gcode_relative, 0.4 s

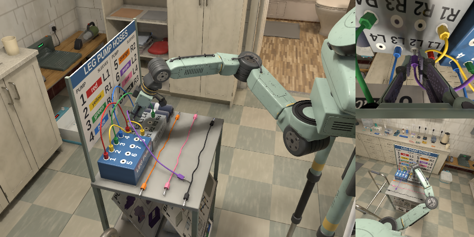R 861 -84 108, 46 4 -89, -8 100 0, 14. Camera 479 859 858, 17 -78 -60, -98 -20 -1

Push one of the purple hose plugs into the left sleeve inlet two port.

G91 G1 X1.9 Y0.3 Z-2.0 A-1.0 B13.4 C-0.1 S5.6
